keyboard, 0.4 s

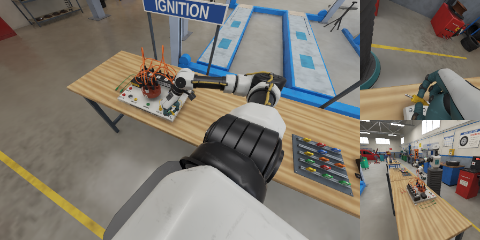R -39 551 416, 10 99 1, -90 10 -43, 2, tips 18 33 106, 21 55 108, 7 45 62, -10 43 56, -22 41 51. Base. Head -50 55. Camera 664, 1 83 56, 100 -1 0

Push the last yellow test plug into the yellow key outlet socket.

> a66 r17 w30 i19 e5 j7 x2 thumb 0 2 -1 index 1 -3 -3
